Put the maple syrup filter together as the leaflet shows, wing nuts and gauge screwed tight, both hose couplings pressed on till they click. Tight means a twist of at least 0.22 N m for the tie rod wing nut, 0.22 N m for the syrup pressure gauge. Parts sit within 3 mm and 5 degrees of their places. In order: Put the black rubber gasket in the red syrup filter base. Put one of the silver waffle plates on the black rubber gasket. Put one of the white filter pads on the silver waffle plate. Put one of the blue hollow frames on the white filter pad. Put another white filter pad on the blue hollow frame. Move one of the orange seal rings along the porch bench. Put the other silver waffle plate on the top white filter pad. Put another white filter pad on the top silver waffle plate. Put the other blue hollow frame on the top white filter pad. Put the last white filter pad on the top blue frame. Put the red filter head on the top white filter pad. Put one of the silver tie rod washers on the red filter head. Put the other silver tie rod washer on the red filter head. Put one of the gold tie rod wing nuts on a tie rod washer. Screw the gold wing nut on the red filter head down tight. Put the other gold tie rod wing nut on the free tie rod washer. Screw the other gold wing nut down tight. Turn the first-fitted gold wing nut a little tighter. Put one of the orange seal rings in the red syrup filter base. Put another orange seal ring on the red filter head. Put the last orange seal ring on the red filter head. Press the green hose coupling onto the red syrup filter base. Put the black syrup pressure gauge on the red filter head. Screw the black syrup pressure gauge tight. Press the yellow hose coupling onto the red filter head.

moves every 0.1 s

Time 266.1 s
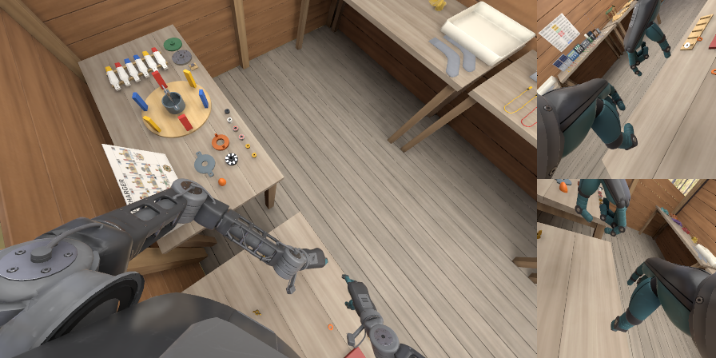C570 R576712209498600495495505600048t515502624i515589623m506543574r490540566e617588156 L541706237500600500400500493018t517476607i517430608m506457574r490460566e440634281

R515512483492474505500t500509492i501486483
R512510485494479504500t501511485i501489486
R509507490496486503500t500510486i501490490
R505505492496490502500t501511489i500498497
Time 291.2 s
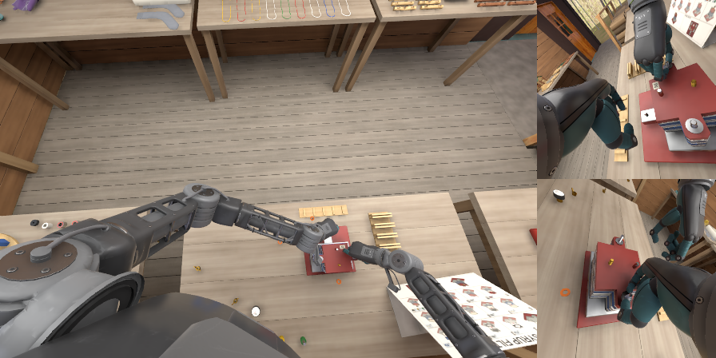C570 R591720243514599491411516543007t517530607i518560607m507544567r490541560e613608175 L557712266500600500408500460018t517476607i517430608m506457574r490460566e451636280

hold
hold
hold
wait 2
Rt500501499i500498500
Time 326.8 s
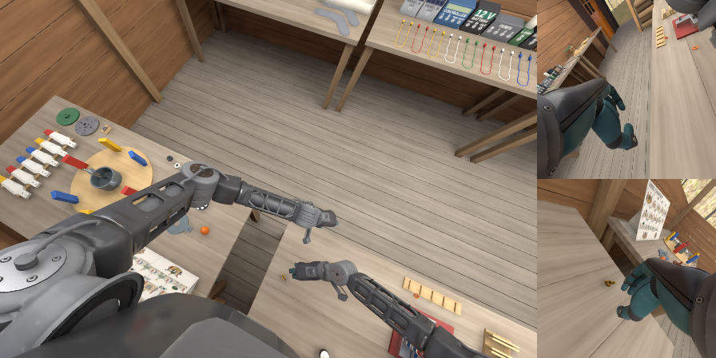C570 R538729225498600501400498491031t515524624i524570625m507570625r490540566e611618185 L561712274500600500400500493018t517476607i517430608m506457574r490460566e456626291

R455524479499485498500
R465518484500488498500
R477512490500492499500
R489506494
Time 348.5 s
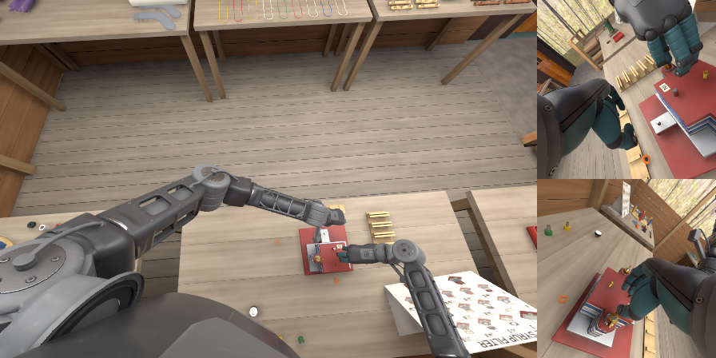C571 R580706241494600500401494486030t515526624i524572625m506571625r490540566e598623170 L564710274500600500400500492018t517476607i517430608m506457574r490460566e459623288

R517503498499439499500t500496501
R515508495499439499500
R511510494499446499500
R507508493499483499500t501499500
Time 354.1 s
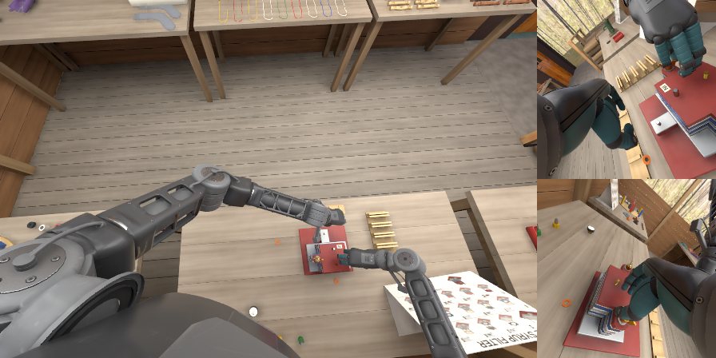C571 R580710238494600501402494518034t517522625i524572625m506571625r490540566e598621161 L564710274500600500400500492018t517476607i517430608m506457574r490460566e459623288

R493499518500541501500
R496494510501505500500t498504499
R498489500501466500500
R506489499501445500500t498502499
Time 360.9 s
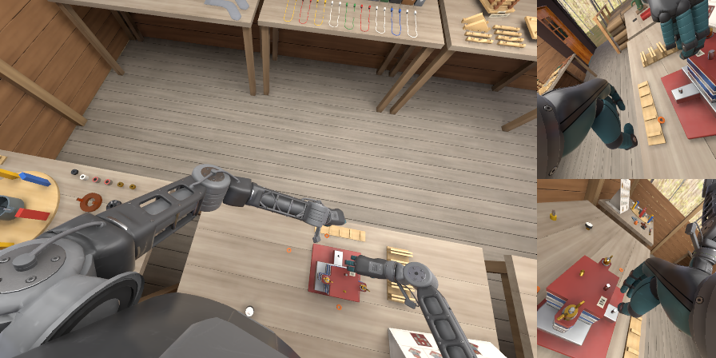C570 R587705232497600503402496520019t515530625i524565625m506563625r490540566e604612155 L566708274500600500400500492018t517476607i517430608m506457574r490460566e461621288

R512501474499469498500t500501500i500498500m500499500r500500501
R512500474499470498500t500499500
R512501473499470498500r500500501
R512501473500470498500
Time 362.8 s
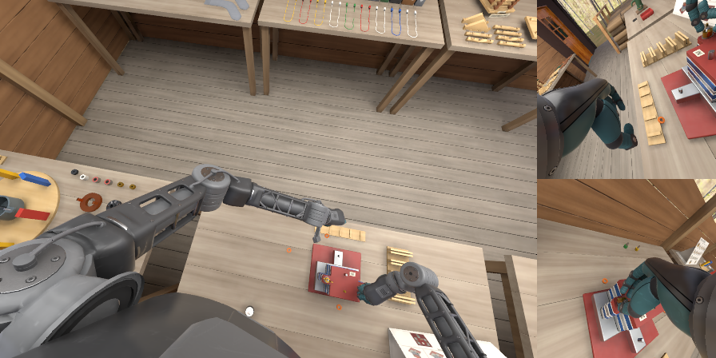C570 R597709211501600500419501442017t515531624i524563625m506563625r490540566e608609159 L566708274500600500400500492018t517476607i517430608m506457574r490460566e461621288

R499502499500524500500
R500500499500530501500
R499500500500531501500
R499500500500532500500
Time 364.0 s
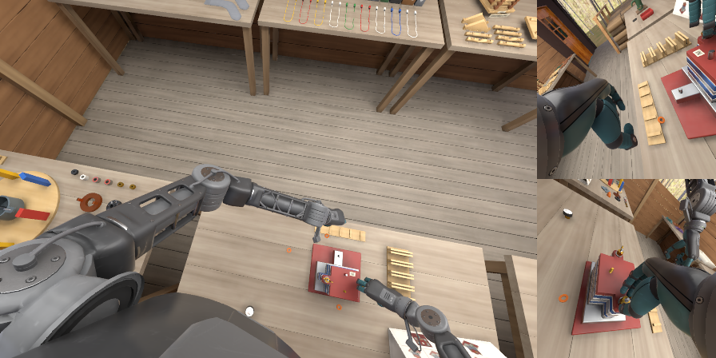C570 R595710211500600500422500563019t513530624i524563625m506565626r490540566e606595141 L566708274500600500400500492018t517476607i517430608m506457574r490460566e461621288

R499500500500532500500t505503500m500497499
R499500500500531500500
R499500500500531500500t506503500m500496499e501489495
R499500501500532500500
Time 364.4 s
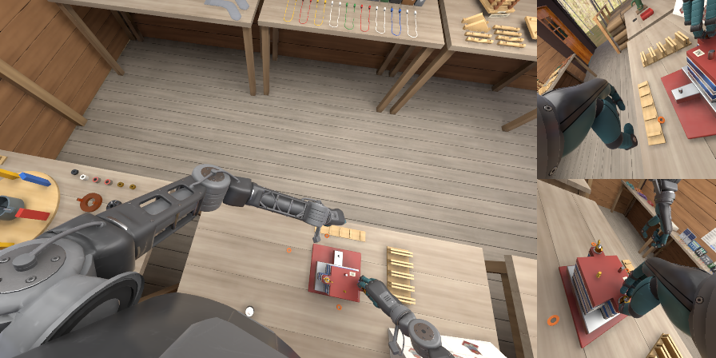C570 R595710212500600500458500591019t513530624i524563625m507566626r490540566e606591137 L566708274500600500400500492018t517476607i517430608m506457574r490460566e461621288

R499500501501532500500m499495498
R499500501501531500500t506503500m499494498e510491509
R500500501500531500500m498494498
R500500500499532500500t507503499m498494498e500503502
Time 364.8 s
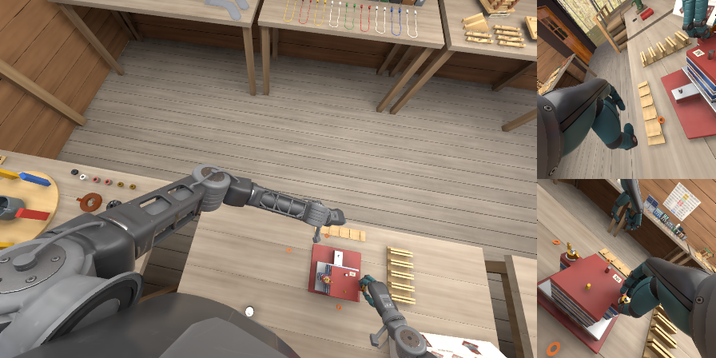C570 R595710212500600501502499600019t513530625i524563625m507565626r490540566e610587140 L566708274500600500400500492018t517476607i517430608m506457574r490460566e461621288

R500500500500532500500t507504499m498493498
R501501500500531500500
R501501500500531500500t508504499m499492497
R501500500499532500500
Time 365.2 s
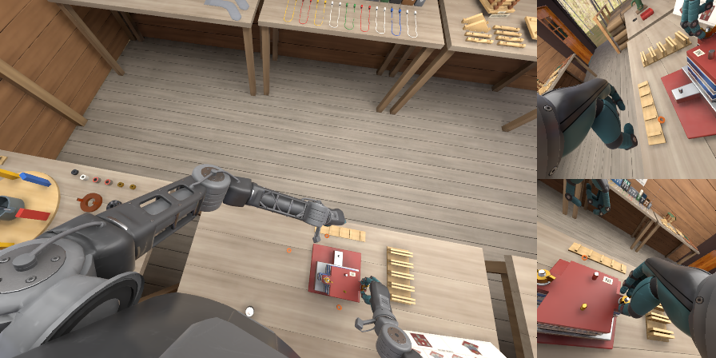C570 R595710213500600501546499589020t513529624i524563625m507565626r490540566e606592138 L566708274500600500400500492018t517476607i517430608m506457574r490460566e461621288

R502500499499530500500t508505499m499491497
R501500499500519500500t509506499m498491496
R501501498500508499500
Rt510506499m498490496
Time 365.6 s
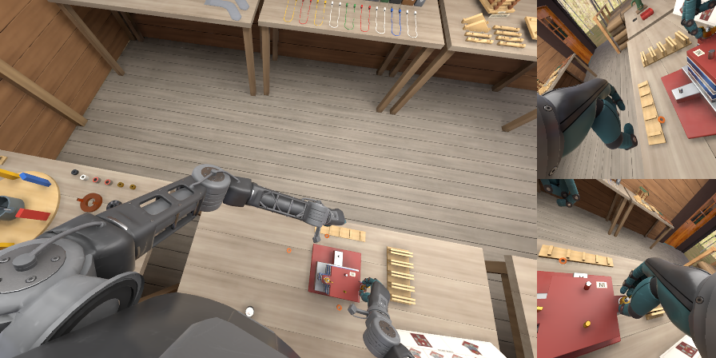C570 R595710213500600501568499573020t513529624i524563625m507565626r490540566e602597136 L566708275500600500400500492018t517476607i517430608m506457574r490460566e461621288

Rt510507499
R500500499500500500500t511507499m498489496
hold
hold
Rt512508498m499488495
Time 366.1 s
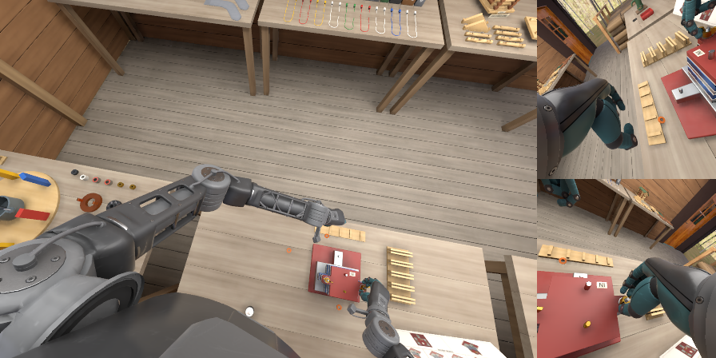C570 R595710213500600501568499573020t513529625i524563625m506565626r490540566e602597136 L566708274500600500400500492018t517476607i517430608m506457574r490460566e461621288

R500500499500500500500
Rt513509498
Rm498488495
Rm498487495
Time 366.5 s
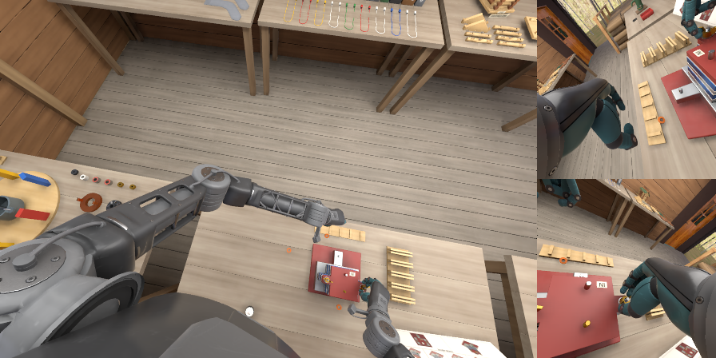C570 R595710213500600501567499574019t514529625i524563625m506565626r490540566e602597136 L566708274500600500400500492018t517476607i517430608m506457574r490460566e461621288

R500500500500500500500
Rt513509497
Rt513510497m499487494
hold
Rm499487494
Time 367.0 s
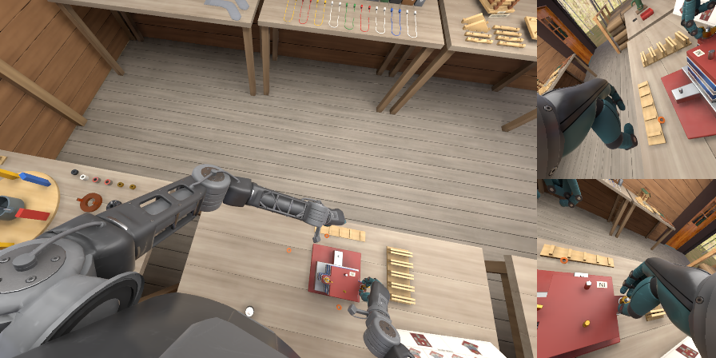C570 R595710213500600501567499575019t514529624i524563625m506564625r490540566e603596136 L566708274500600500400500492018t517476607i517430608m506457574r490460566e461621288

R500500499500498500500t513507498i500504500m499491495
R500500498500488500500
R500499497500480500500t513506497i500503500m499492495
R500497497500479500500
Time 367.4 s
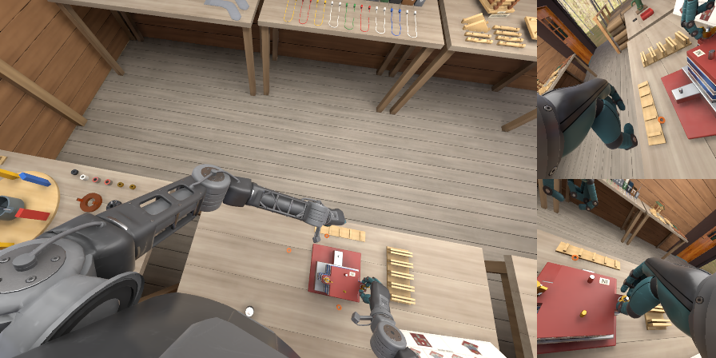C570 R595710213500600500550500587020t520531624i524566625m506564625r490540566e605593138 L566708274500600500400500492018t517476607i517430608m506457574r490460566e461621288

R499493498500484500500t508504498m499493496
R499487500500492500500t504503499m499493496
R500486501t502502499m499494497
R501490500t497500500
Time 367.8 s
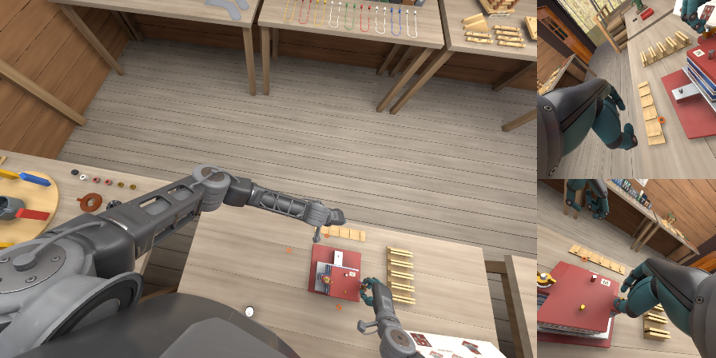C570 R595706212500600500540500592015t526533622i524566625m505559621r490540566e610586140 L566708274500600500400500492018t517476607i517430608m506457574r490460566e461621288

Rt491496502m500503502
Rt490495502m501507504
Rm501507503
Rm501505502
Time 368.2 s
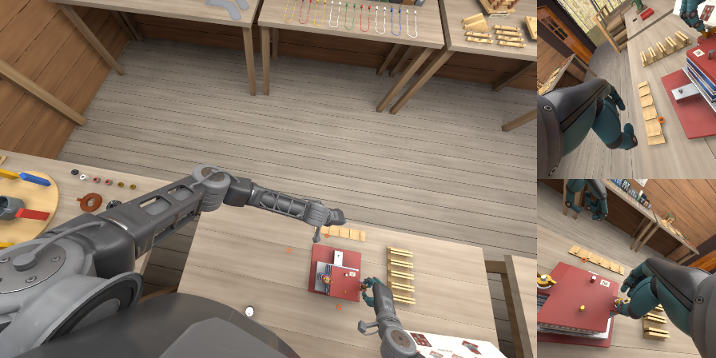C570 R595705212500600500540500591023t516528624i524566625m506565625r490540566e610585141 L566708274500600500400500492018t517476607i517430608m506457574r490460566e461621288

Rt498499500
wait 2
R500499501
R500498503501499500500
R499497508503498501500
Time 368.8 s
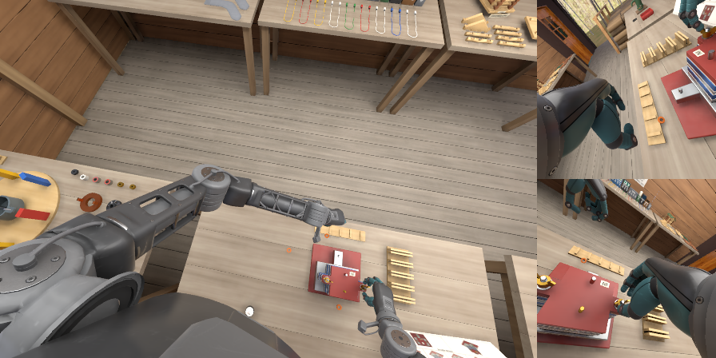C570 R595705213500600501540499592024t515527624i524566625m506567625r490540566e610585141 L566708274500600500400500492018t517476607i517430608m506457574r490460566e461621288

R497494515506498502500
R495491521508497503500e501502503
R492489526510495504500e503501505
R491486530511493505500e503502506
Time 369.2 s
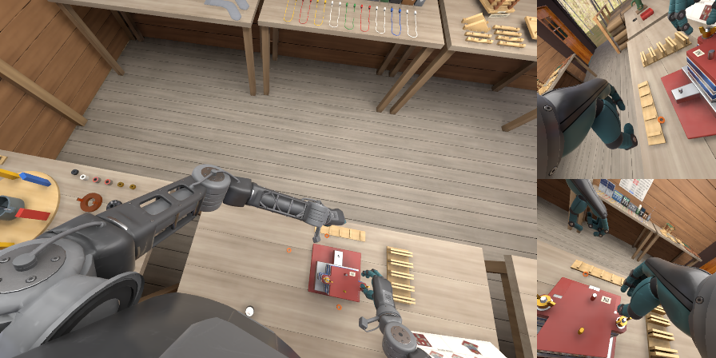C570 R593701222496599512536491593024t515527624i524566625m506567625r490540566e611586142 L566708274500600500400500492018t517476607i517430608m506457574r490460566e461621288

R487484531511491507500e502503505
R485483531510490508500e503502506
R484482530509489508500e503503507
R483482528508487508500e503503507
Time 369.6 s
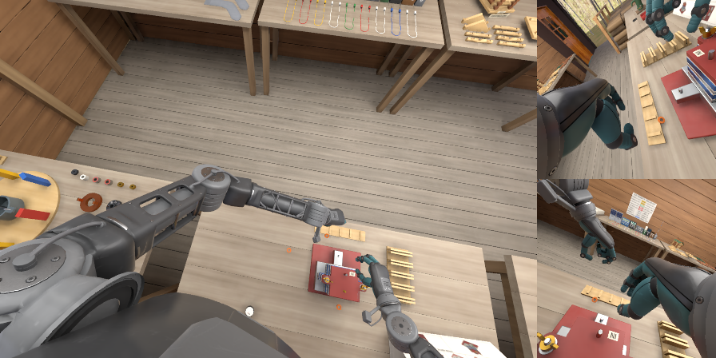C570 R586694235483596524524480595024t515527624i524566625m506567625r490540566e612587144 L566708274500600500400500492018t517476607i517430608m506457574r490460566e461622288

R483484524505486507500e503503507
R485487520502486506500e504502508
R487489516500487504500e504502509
R492492513497488502500e504501509
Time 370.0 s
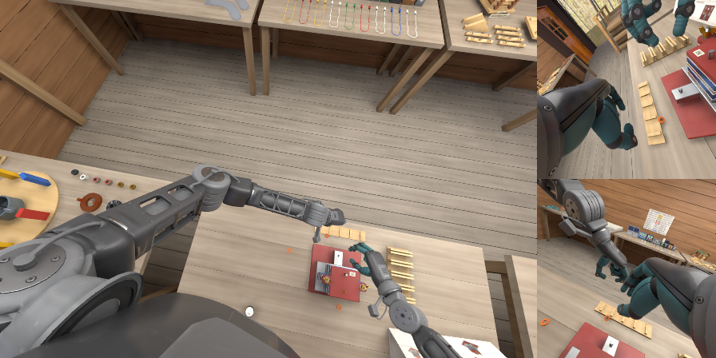C570 R579689244470593523506478597024t515527624i524566625m506567625r490540566e614588148 L566708274500600500400500492018t517476607i517430608m506457574r490460566e461621288

R498495511495490500500e504501509
R504498509493492497500e504501509
R509499508492494494500e504500509
R515500508492497492500e504499508
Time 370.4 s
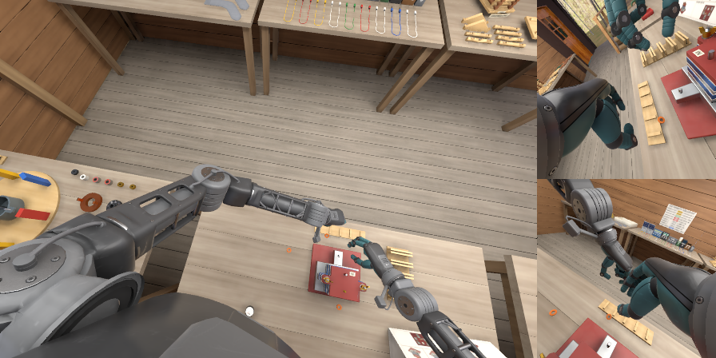C570 R581688247472595510494488599024t515527624i524566625m506567625r490540566e615588152 L566708274500600500400500492018t517476607i517430608m506457574r490460566e461621288

R520500509493499491500e504499508
R523499509494501490500e504498507
R525497510495503490500e503498506
R525496510497504490500e503498505
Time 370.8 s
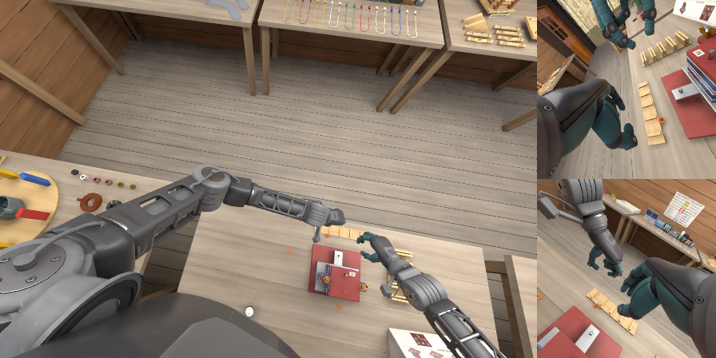C570 R590687251485599502494498600024t515527624i524566625m506567625r490540566e617588155 L566708274500600500400500492018t517476607i517430608m506457574r490460566e461621288

R523496509498505491500e502499505
R520496509499504492500e502499504
R517495508499504493500e501500503
R512496506499503495500e501500502
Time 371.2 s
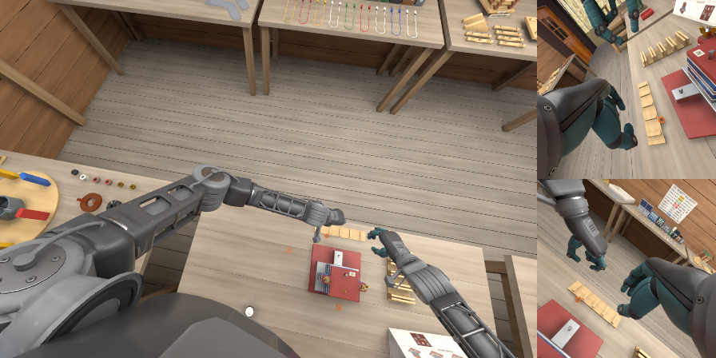C570 R600685254497600500500500600024t515527624i524566625m506567625r490540566e617587157 L566708274500600500400500492018t517476607i517430608m506457574r490460566e461621288

R507498503500502497500e501499502
hold
hold
hold
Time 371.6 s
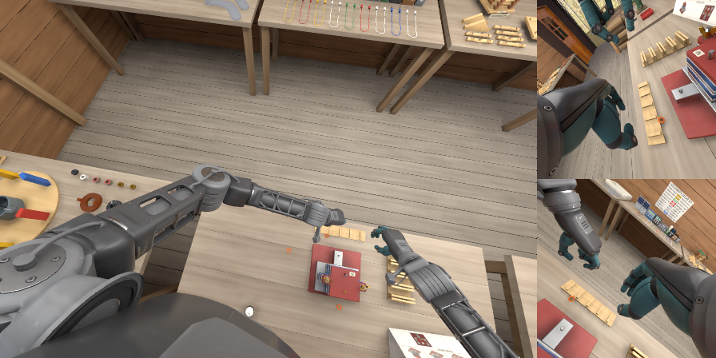C570 R602685255500600500502500600024t515527624i524566625m506567625r490540566e618587157 L566708274500600500400500492018t517476607i517430608m506457574r490460566e461621288

R498505489t500502500m500499500
R496511476500501500500t501507499i500497500m500497499r500500499
R494519462500503500500t500502500i500499500m500499500
R493523454500504500500t501506498i500497499m500496499r500500498
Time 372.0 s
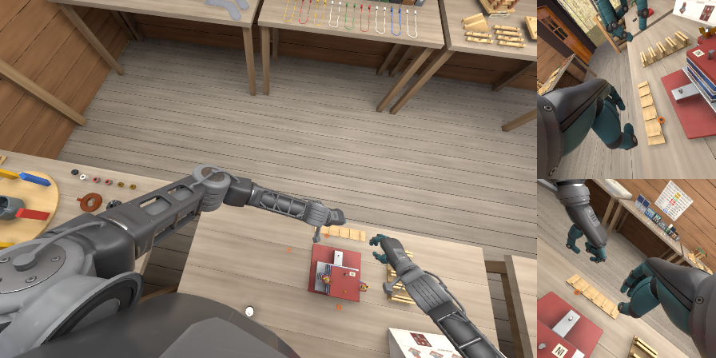C570 R601689246500600500504500600018t515532624i524565625m506565625r490540566e617585154 L566708274500600500400500492018t517476607i517430608m506457574r490460566e461621288

R491526449500503500500t500501500i500499500m500499500r500500501
R491526448500503500500t500506499i500497500m500497499r500500499
R492526449500503500500t500509498i499495499m500496498r500500497
R492524452500503500500t500499500i499500500m500499500r500500501
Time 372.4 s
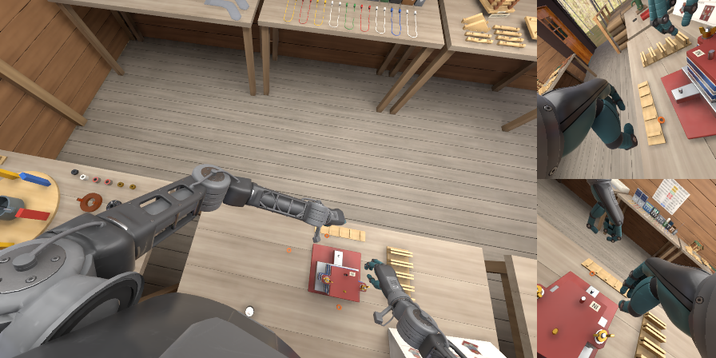C570 R597700225500600500508500600010t515537623i523562625m506562624r490540564e614582146 L566708274500600500400500492018t517476607i517430608m506457574r490460566e461621288

R494519463500503500500t499494501i500501500m500501501r500500502
R496512475e496500493
R499506487i501501501
R500503494t500498501
